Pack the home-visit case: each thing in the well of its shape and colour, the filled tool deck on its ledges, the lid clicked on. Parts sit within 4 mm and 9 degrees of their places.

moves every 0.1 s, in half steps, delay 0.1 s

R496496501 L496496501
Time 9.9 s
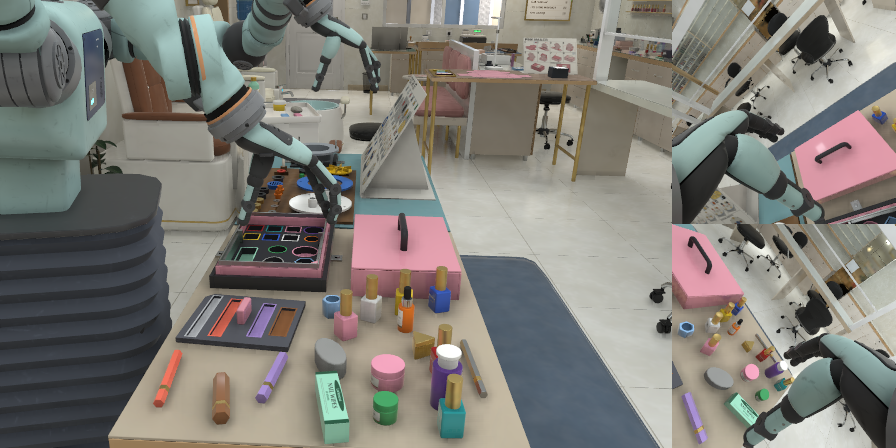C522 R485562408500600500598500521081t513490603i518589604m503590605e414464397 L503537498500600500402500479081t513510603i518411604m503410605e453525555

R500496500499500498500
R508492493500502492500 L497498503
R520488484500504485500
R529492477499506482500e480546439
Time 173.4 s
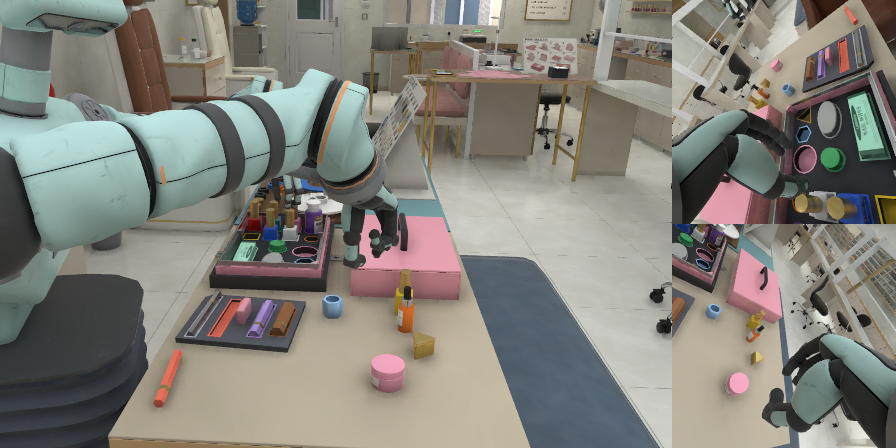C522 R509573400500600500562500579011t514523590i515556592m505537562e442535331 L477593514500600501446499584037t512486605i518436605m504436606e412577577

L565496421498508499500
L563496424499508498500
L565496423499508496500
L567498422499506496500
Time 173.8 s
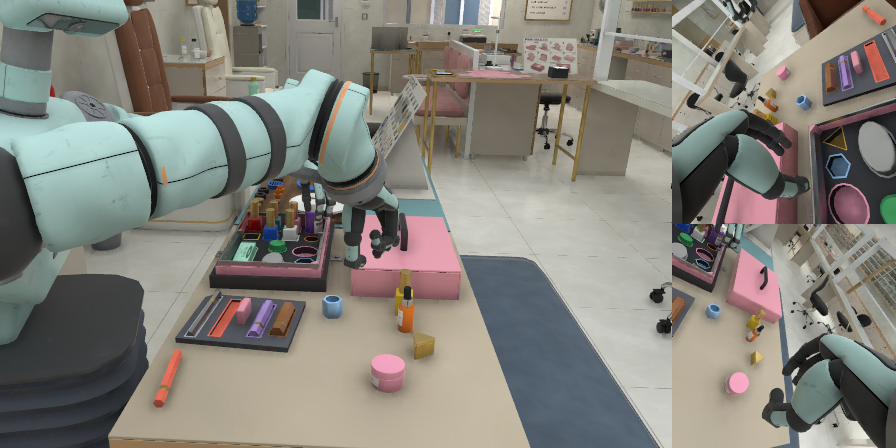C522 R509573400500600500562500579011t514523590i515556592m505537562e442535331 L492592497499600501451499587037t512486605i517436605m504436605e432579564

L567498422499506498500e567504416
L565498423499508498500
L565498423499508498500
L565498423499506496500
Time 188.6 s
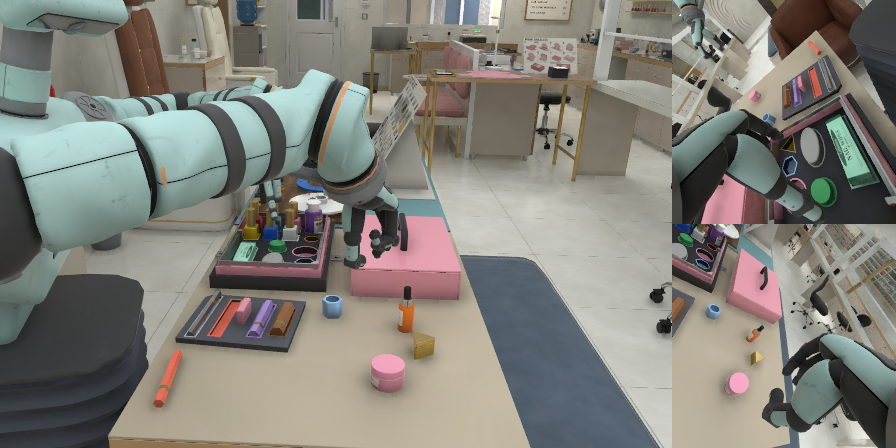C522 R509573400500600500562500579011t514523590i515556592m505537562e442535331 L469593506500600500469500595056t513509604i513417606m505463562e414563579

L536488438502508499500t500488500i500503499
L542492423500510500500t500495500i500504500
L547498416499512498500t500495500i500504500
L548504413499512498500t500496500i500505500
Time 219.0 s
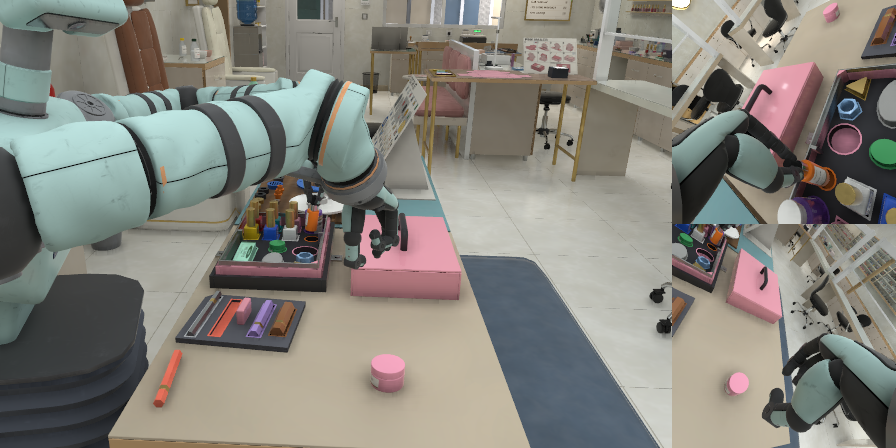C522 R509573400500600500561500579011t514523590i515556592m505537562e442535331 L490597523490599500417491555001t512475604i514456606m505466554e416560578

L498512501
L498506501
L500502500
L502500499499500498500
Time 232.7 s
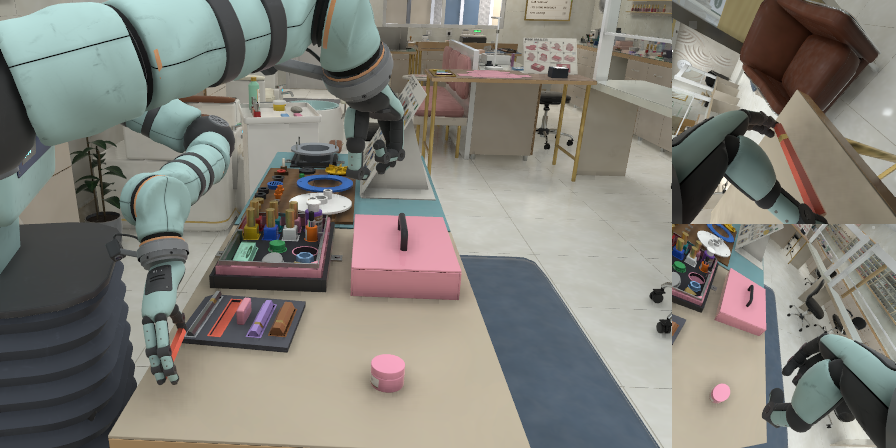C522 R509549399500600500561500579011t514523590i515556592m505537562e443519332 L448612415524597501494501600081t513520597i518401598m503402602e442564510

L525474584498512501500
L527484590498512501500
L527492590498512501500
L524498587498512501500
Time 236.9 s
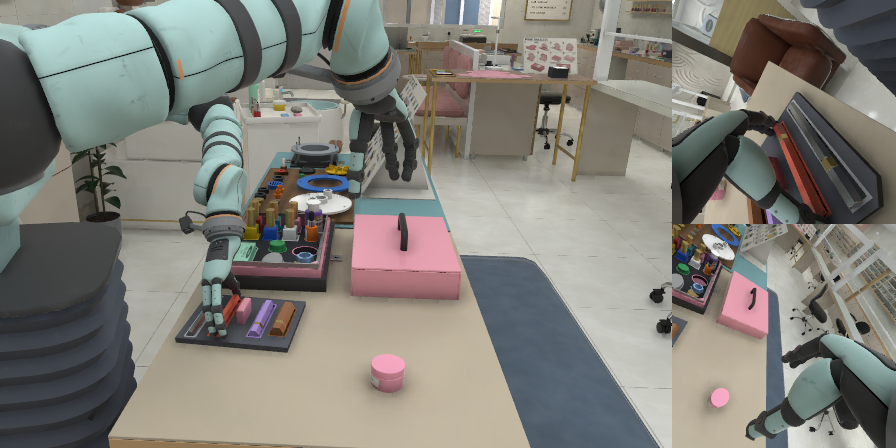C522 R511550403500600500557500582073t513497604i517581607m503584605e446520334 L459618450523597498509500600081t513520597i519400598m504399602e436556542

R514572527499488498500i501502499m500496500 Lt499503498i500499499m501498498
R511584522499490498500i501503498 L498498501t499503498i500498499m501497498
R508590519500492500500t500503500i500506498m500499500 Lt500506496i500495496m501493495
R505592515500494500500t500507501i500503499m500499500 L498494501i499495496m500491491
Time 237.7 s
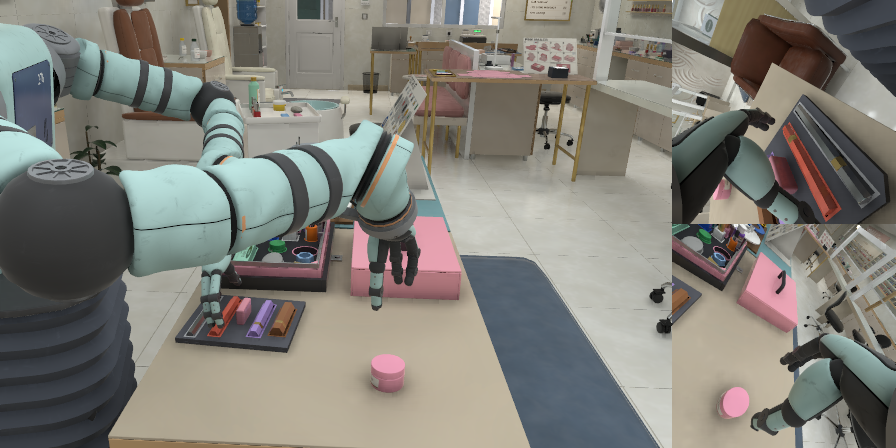C522 R516589411500600500548501588065t513501605i517579607m503579605e453541340 L459613450523597498509500600081t513527593i518394593m504392594e437553543

R499572502500498500500i500503498 L506420536499488502500
R497556503i500503498 L510416553499482504500
R497540503t500504500i500506498m500499500 L511422572500476506500
R499526502t500508500i500503499m500497500 L514428583500470506500
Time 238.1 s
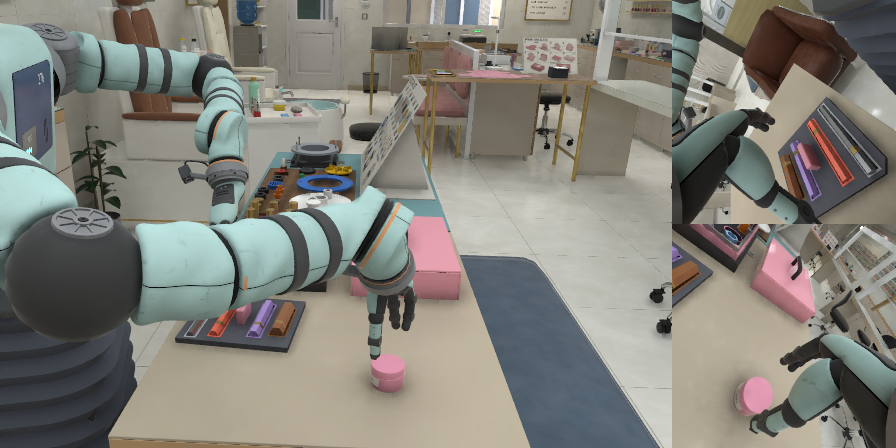C522 R516604411499600500547501588066t512500605i517579607m503579605e453550343 L461596459521598500498500600081t513527593i518394593m503393594e436541550

R497512503t500509500 L517438591500468506500
Rt500497500i501506498m500501500 L518446595500468508500
Ri501504498 L519452599498466509500
L520458603498464507500
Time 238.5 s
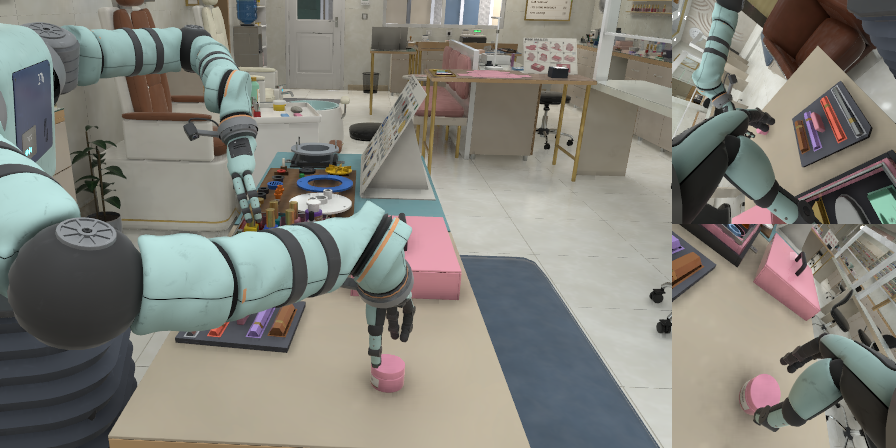C522 R516607411499600500547500588061t512505605i517580607m503577605e452552343 L464583479516599504474500596081t513527593i518394593m503393594e425528564

L519464605498464507500
L519470605498464507500
Ri500503498 L521474604498464507500
Rt500501500i500507498 L521478604498464507500
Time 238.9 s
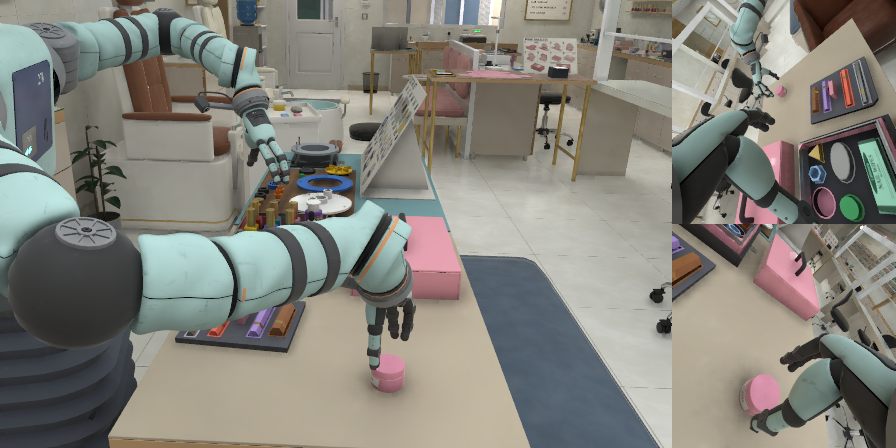C522 R516607411499600500547500588066t512501605i518579607m503579605e452552343 L469576502509599505448501585081t513527593i518394593m503393594e409521574

Rt500505500i500504499m500498500 L521482604497462505500
Rt501509501i500501500m500497500 L519484605495462506500
L518488603495464506500
Rt500495500i500500499m500502500 L519490599495466506500
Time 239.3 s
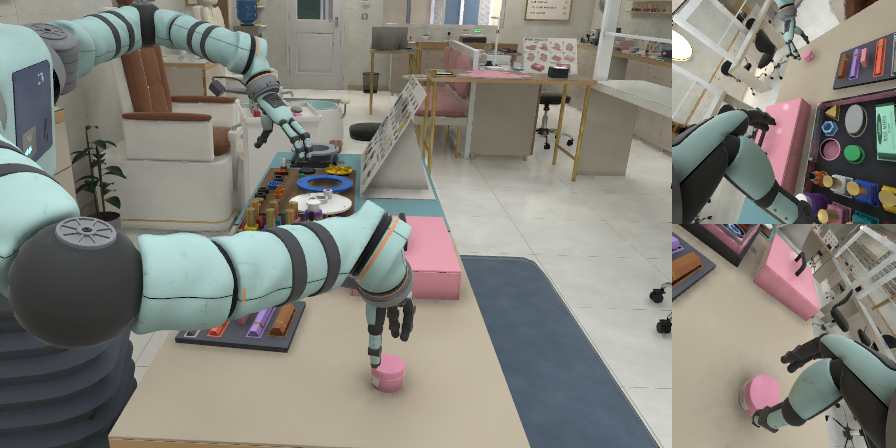C522 R516607411500600500547500588060t513506605i518581607m503576605e452552343 L474573526503600503426500567081t513527593i518394593m503393594e396517579

Ri500497499 L516494587497470503500
Ri500496499 L513496571499474502500
Ri500498498 L509502550499482502500
Ri500501499 L505508530498490501500
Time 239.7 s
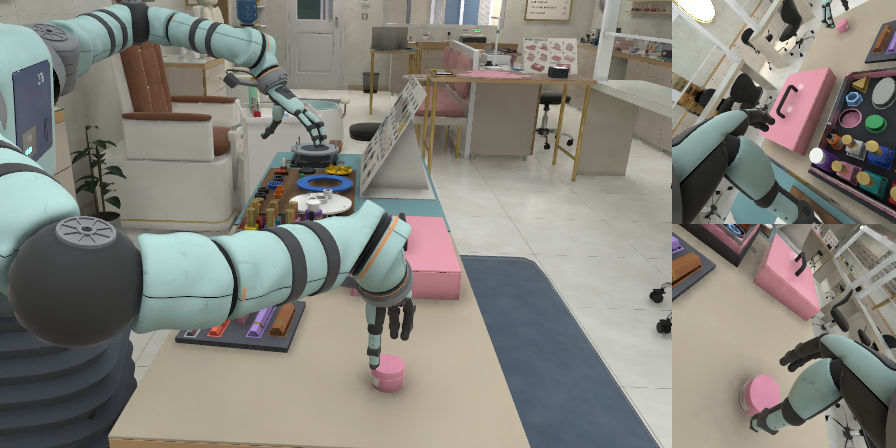C522 R516607412500600500547501588064t513501605i518577606m503579605e452552343 L477572544500600500413500550081t513527593i518394593m503393594e390516580

L500504515
L499498502502498499500
Ri500501500 L498496499
hold
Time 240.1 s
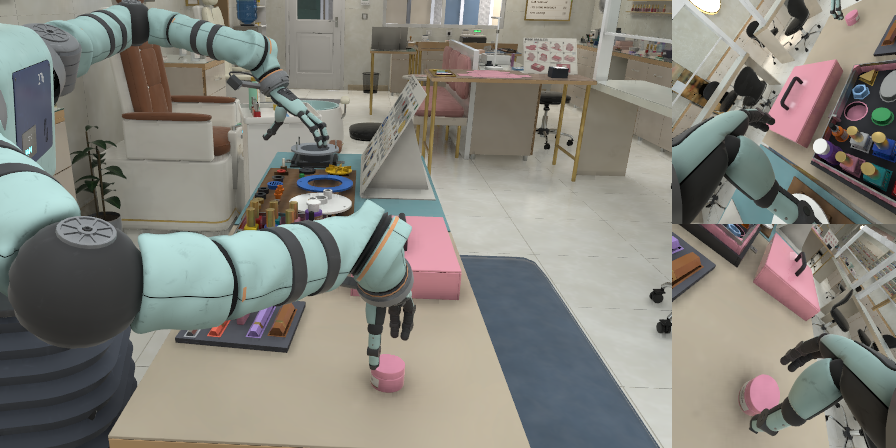C522 R516607412500600500547501588066t513500605i518578606m503579605e452552343 L478574546499600500412500547081t513527593i518394593m503393594e389516581

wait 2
R499498498 L499498498
L499498496
R499498498
hold
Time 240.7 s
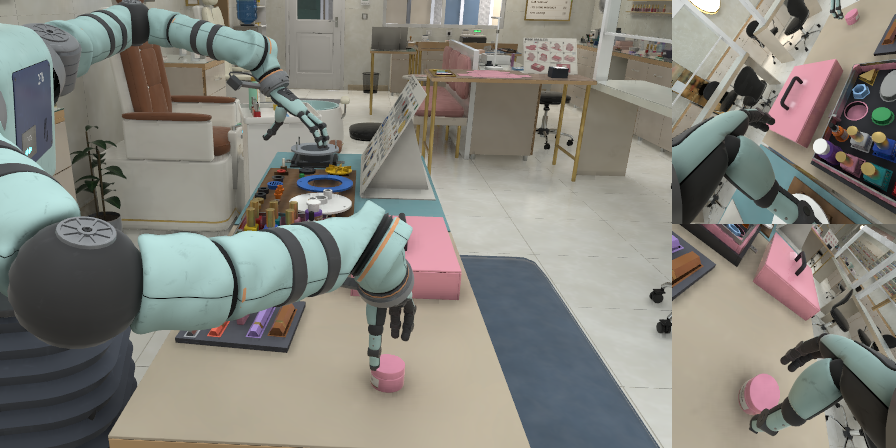C522 R516607411499600500547501588066t513500605i518579606m503579605e452552343 L478574546500600500412500547081t513527593i518394593m503393594e389516581

R498496499
R498496499
R498502501t500504500i500495500m500494500
R500510500501500498500t500509500i500490500m500489500
R500518500t500510500i500489500m500488500
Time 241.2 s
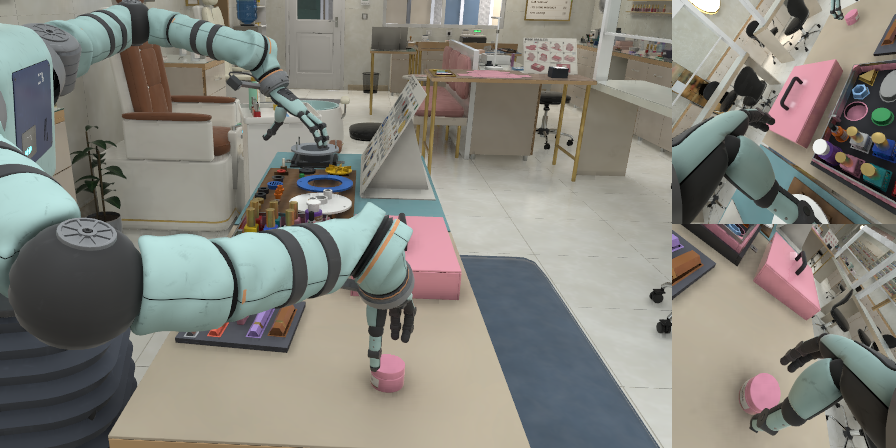C522 R516608411500600500547500588061t513502605i518576606m503576605e452552343 L478574546500600500412500547081t513527593i518394593m503393594e390516581

R498522501t500509500i500489500m500488500
R498520501t500509500i500496500m500495500
R498514501t500507500i500495500m500496500
R498508499t500501499
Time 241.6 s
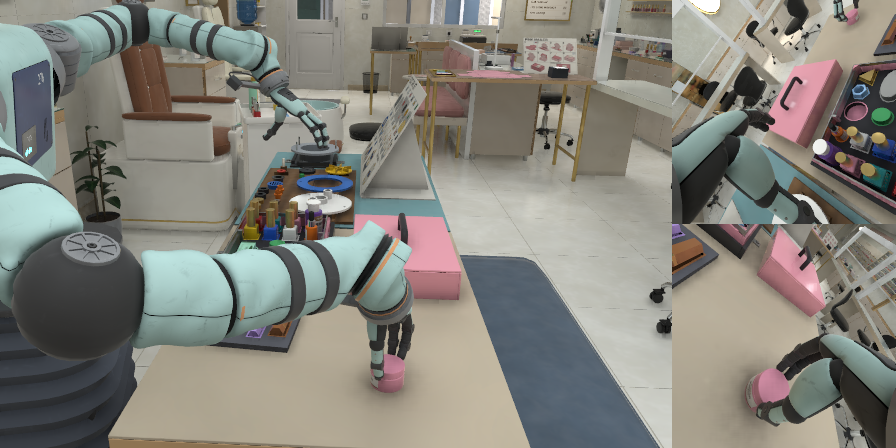C522 R517613411500600500547500588040t513512605i518565606m503564605e452555344 L478574546500600500412500547081t513527593i518394593m503393594e390516581

R498504499t501505499i500493499m500496499
Rt501511498i500491498m500495498
Rm500496499
Rt501514498i500490498m500494499
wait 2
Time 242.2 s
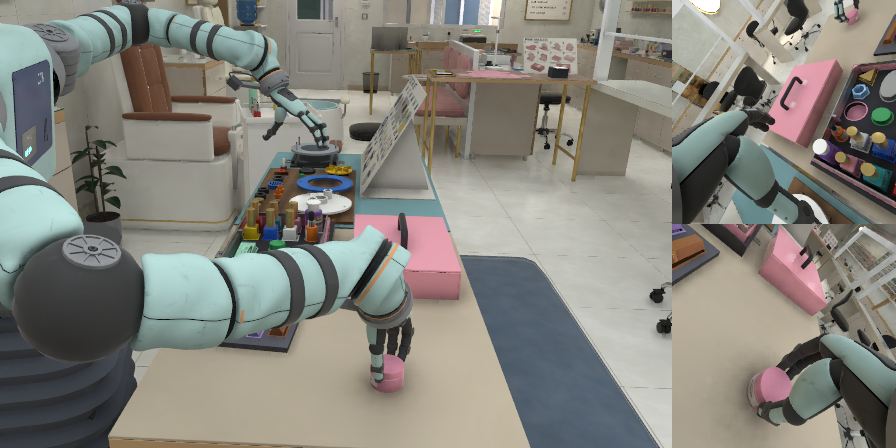C522 R517614411501600500547500588037t513513604i518563605m503562605e452556345 L478574546500600500412500547081t513527593i518394593m503393594e390517581

hold
Ri499492499
hold
hold
hold
Rt500514498
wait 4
R498482501t502514498
R497464503
R492448517500496500500 L498496499
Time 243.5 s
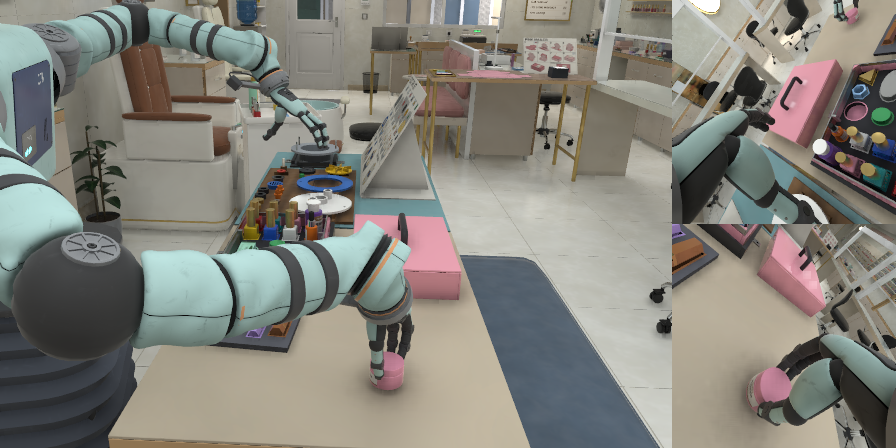C522 R517612412501600500547500588037t513513604i518563605m503562605e452555344 L478574546500600500412499547081t513527593i518394593m503393594e390517581

R486440536500490500500
R478442561499482498500t500514498
R471450579498476499500
R467460591498474499500e537486547
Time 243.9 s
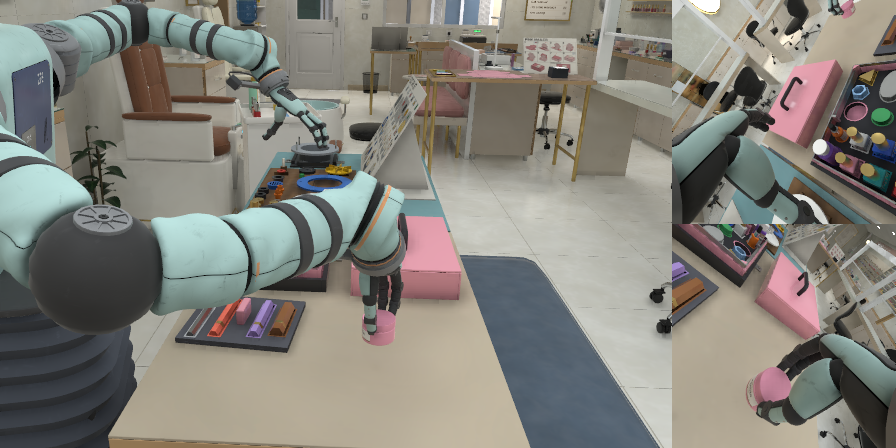C522 R513600422501600500538500593037t513512605i517563605m503562605e455551346 L478574546500600500412500547081t513527593i518394593m503393594e389516581

R466470596497472497500
R465478598497472497500
R465486598499472496500
R465490598499470496500
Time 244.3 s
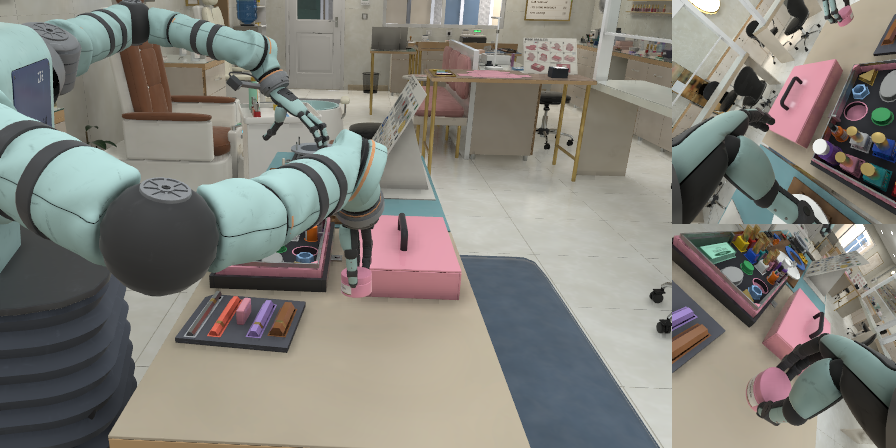C522 R506595443504600497518502598037t513512605i518563605m503562605e463549357 L478574546499600500412499547081t513527593i518394593m503393594e390516581

R465496598499470498500
R465496598499472498500
R465496598499472496500
R463496599499472496500
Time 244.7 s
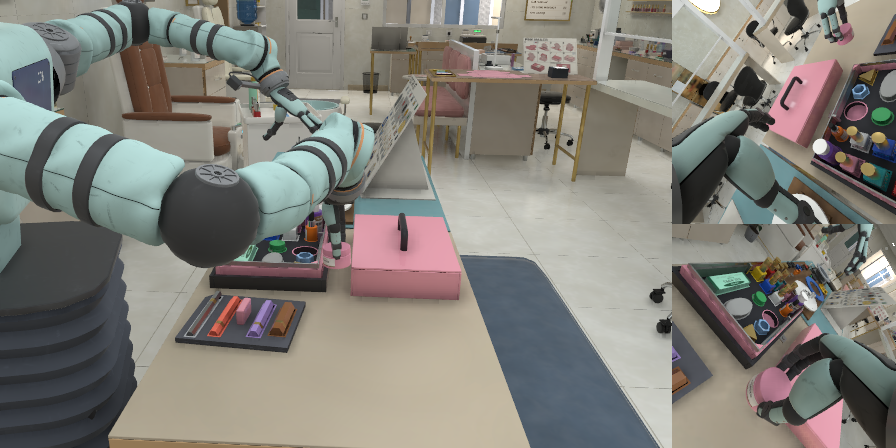C522 R499594466506600497495503600037t513512605i518563605m503562605e469551375 L478574546499600500412499547081t513527593i518394593m503393594e390516581

R463496599501472496500
R464500596501472496500
R465504594501472496500
R467514591501472496500
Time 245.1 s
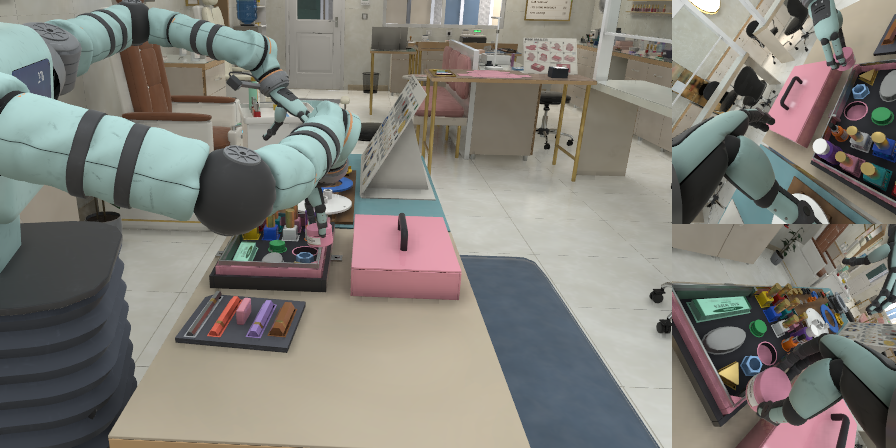C522 R491595488509600498473505596037t513513604i518563605m503562605e471551396 L478574546500600500412500547081t513527593i518394593m503393594e389516581

R467522587501474496500
R474530568501480496500
R481536547503486495500
R489534526503492497500
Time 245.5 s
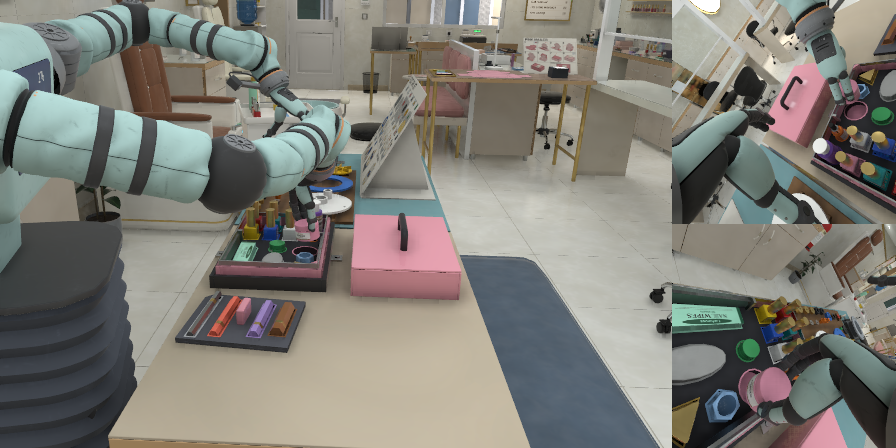C522 R486601506512599499457506590037t513513604i518563605m503562605e466553417 L478574547500600500412500547081t513527593i518394593m503393594e390516581

R496528507
R498514499
hold
hold
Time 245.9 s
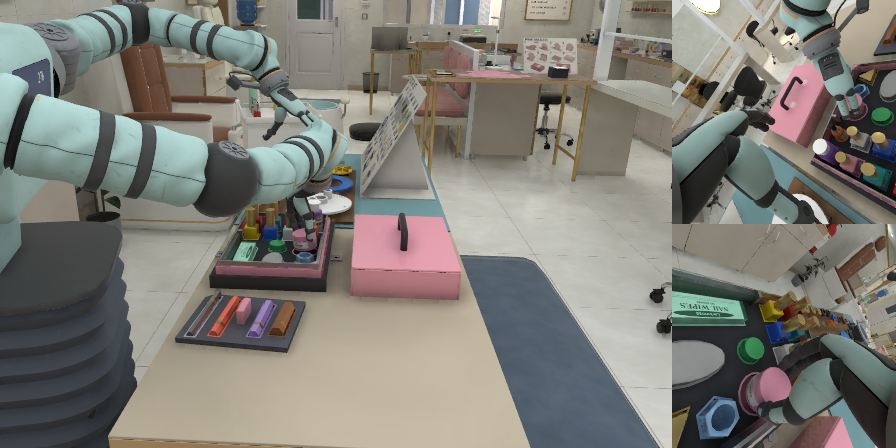C522 R485607508513599501454505589037t513513604i518563605m503562605e463556422 L478574546500600500412500547081t513527593i518394593m503393594e390516581

hold
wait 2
R498496494
hold
hold
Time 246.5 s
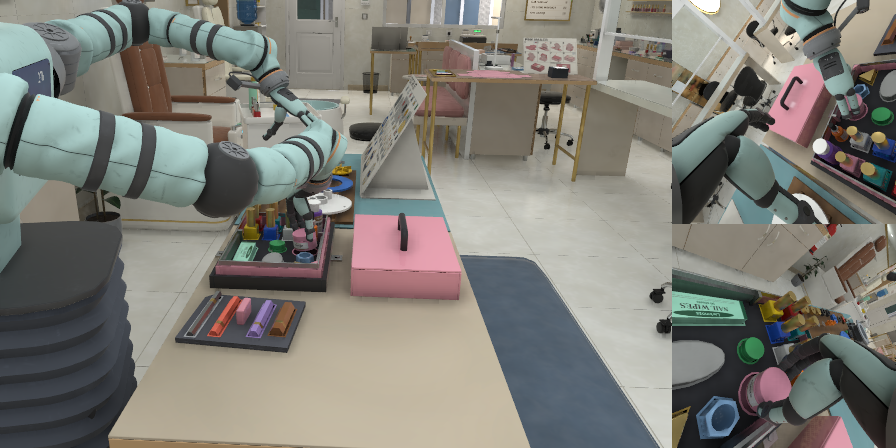C522 R485607508513599501455505589037t513513604i518563605m503562605e463556421 L478574546500600500412500547081t513527593i518394593m503393594e390516581

hold
R498502501498500501500
R498508501
R498506499
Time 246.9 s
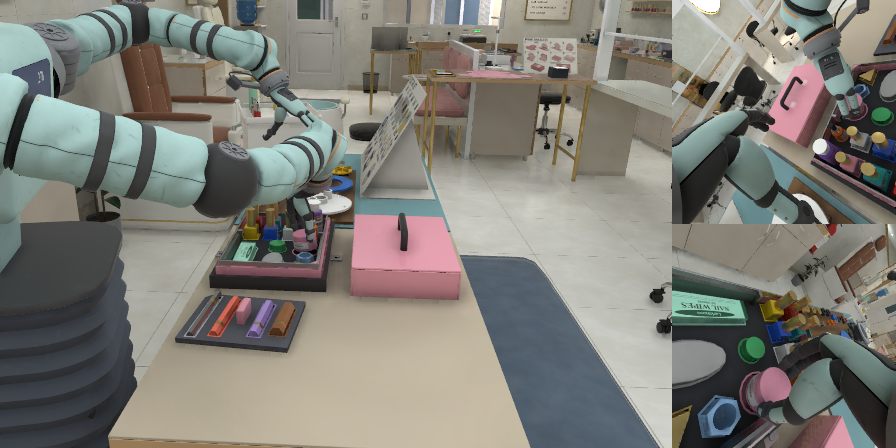C522 R485607508513599500455506589037t513513604i518563605m503562605e463556422 L478574546500600500412500547081t513527593i518394593m503393594e390516581

R496504499
R495502497
R495500497
R497500497499500504500
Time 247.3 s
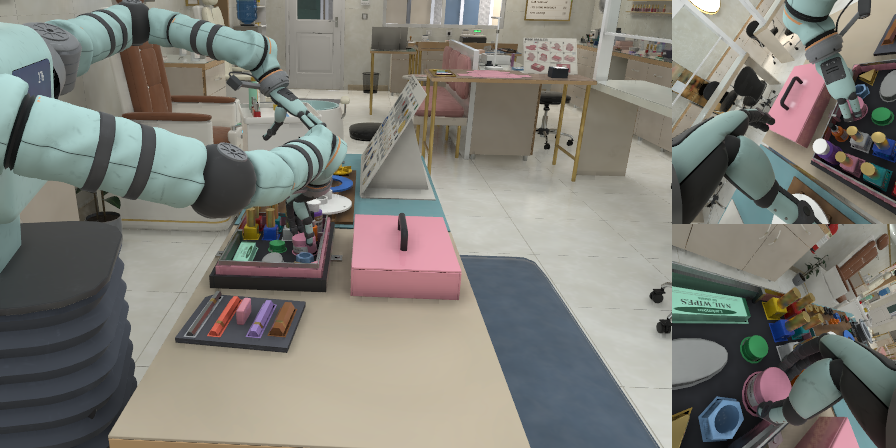C522 R484609508512599500455506589037t513513604i518563605m503562605e462557423 L478574546500600500412500547081t513527593i518394593m503393594e390516581

R501500498501500510500
R503500497502500512500
R503500497502500512500
hold
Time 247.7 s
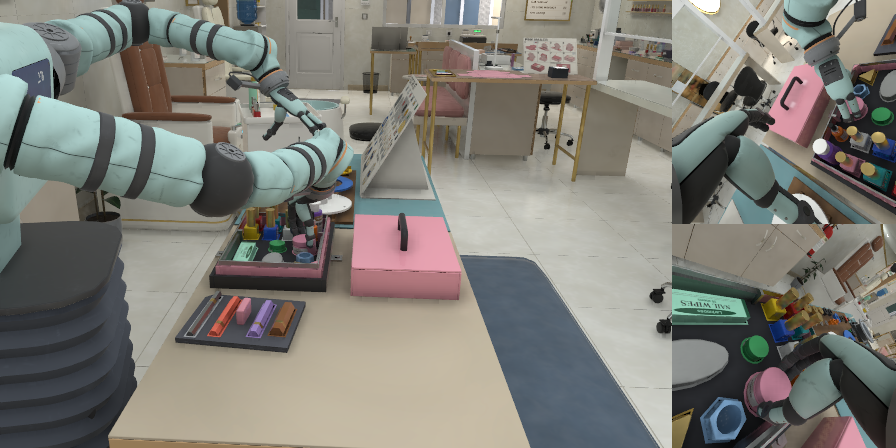C522 R485610508506600500454503589037t513512604i517563605m503562605e461557425 L478574546500600500412500547081t513527593i518394593m503393594e390516581

R499496496501500502500
hold
hold
R497506497t501510499i500494499m500496499
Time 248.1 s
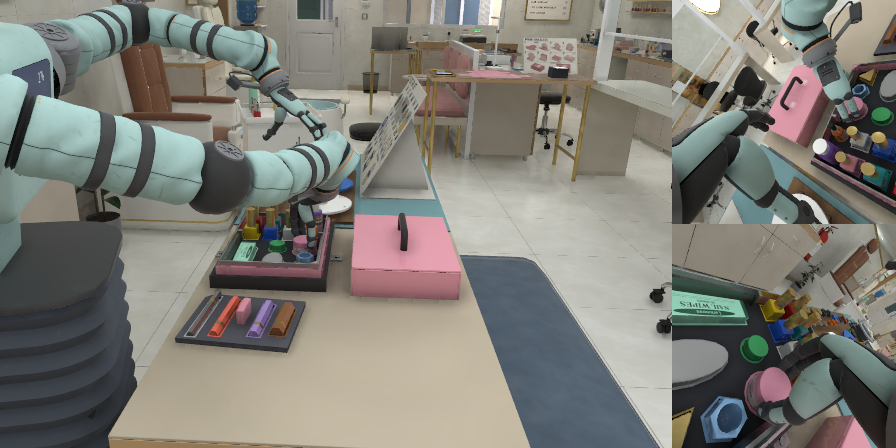C522 R485610508503600500454501589037t513512604i517563605m503562605e460557426 L478574546500600500412500547081t513527593i518394593m503393594e390516581

R497512497t500504500i500498500m500499500
R497506497t500499500i500501500m500501500
Rt500499500i500501500
Rt500498500i500502500m500502500
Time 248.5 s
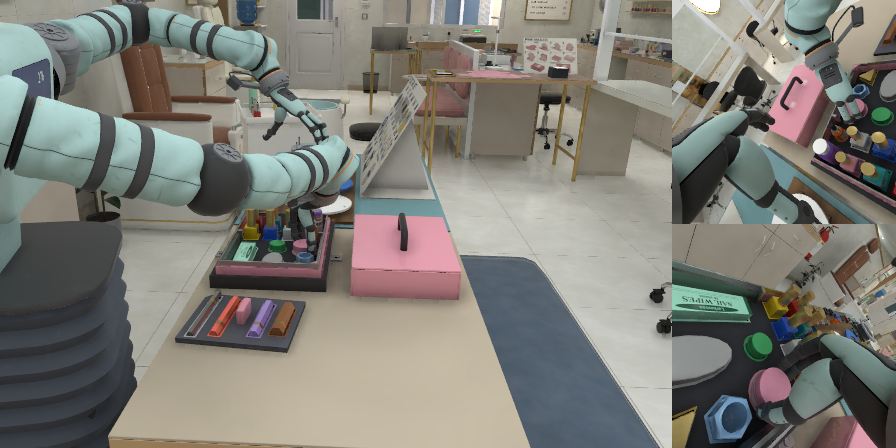C522 R485612508503600500454501589039t513511605i518564606m503563605e460558427 L478574546500600500412500547081t513527593i518394593m503393594e390516581

R497494497t500498500i500502500m500503500
R497484497t500495500i500506500m500507500
R497470497t500496500i500506500
R495456491500496500500t500499500m501505500
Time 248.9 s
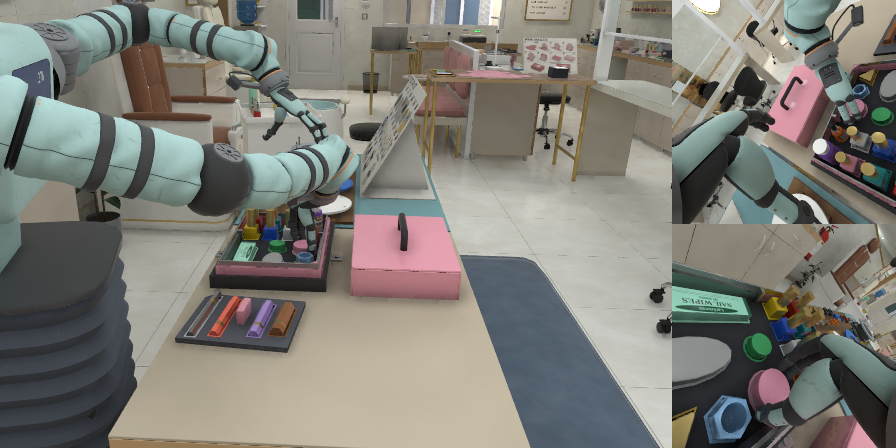C522 R485611508503600500454501589045t513509605i518567606m503566605e460557426 L478574546500600500412500547081t513527593i518394593m503393594e390516581

R494448479501492502500
R489446462503484503500
R482450445503476503500e526492448
R479464435502472506500e522496448
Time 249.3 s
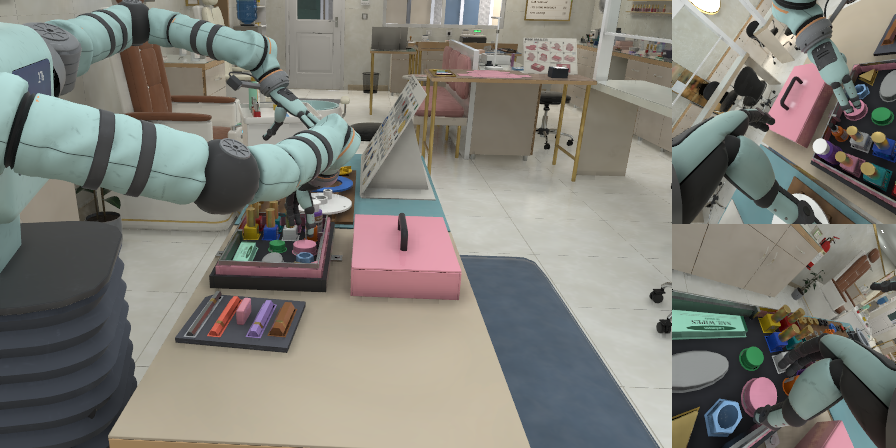C522 R484601504502600501449500586051t513507605i518571606m504571605e464555420 L478574546500600500412500547081t513527593i518394593m503393594e390516581

R479476435502472506500
R482486445502476506500
R484494455502480506500
R488502468501484504500
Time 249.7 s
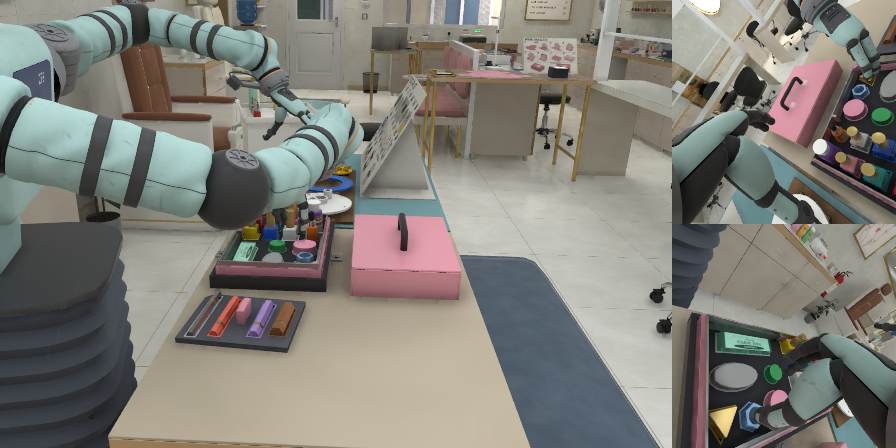C522 R480596491499600503433497574051t513507605i518571606m504571605e468555408 L478574546500600500412500547081t513527593i518394593m503393594e389516581

R492508479499490502500
R495506489499496502500
hold
hold
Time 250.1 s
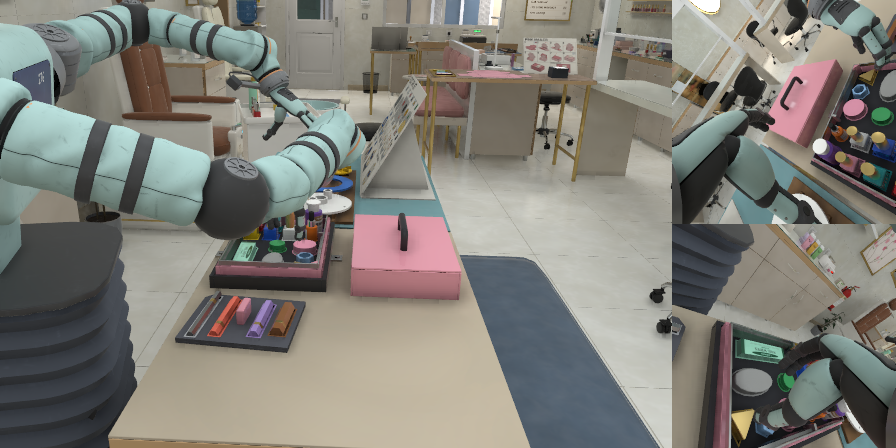C522 R478597487497600503427495569051t513507605i518571606m504571605e468557405 L478574546500600500412500547081t513527593i518394593m503393594e389516581

hold
R494486485500494500500t500506500i500495500m500494500
R489476470502486501500t500511500i500489500m500489500
R484478455503480503500t500512500i500488500m500488500
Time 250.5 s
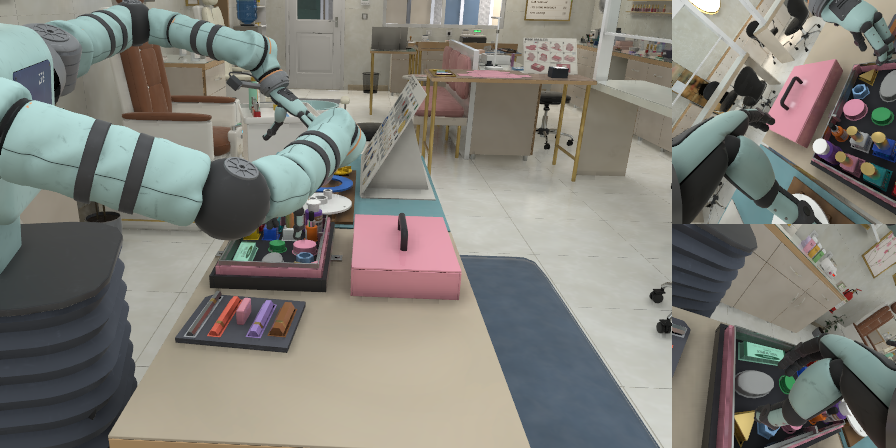C522 R477595485496600503425495566046t513510605i518568606m504568605e468556405 L478574546500600500412500547081t513527593i518394593m503393594e389516581

R480486441503476503500t500503500i500498500m500499500
R478494432501470504500t501513497i500492498m500496498
R476500426502466506500t500503500i500497500m500497500
R476506426502466506500t500507499i500494499m500496500
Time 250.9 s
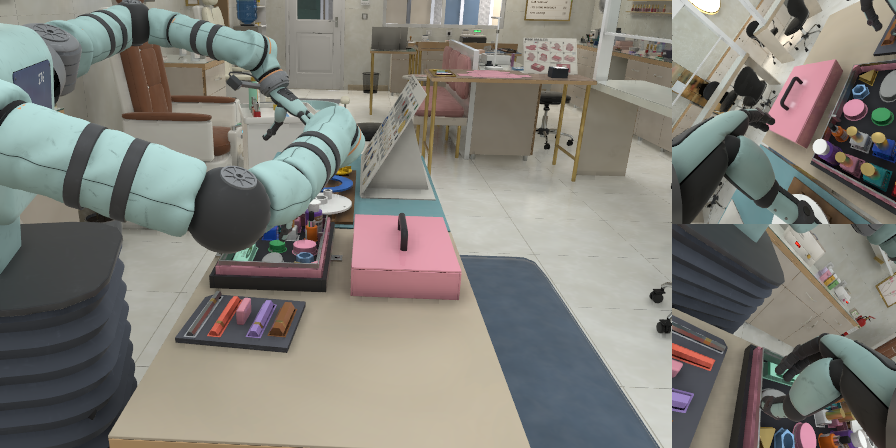C522 R473594472494600505414492550025t513522604i518558605m504560605e469556396 L478574546500600500412500547081t513527593i518394593m503393594e389516581

R473512424502466506500t501515496i500488497m500493499
R474520426500466506500t500501500i500499500m500499500
R477528430500468506500t499494501i500504501
R480534441499474504500
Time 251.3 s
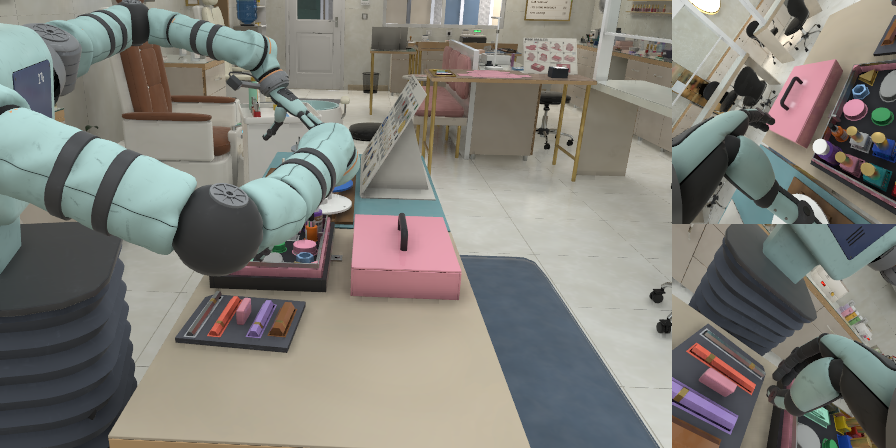C522 R468597456489599504404488527012t514529603i518552604m504556605e469558386 L478574546500600500412500547081t513527593i518394593m503393594e389516581

R484536455499480504500
R490534472499486502500
R494526487
R496514495500498500500
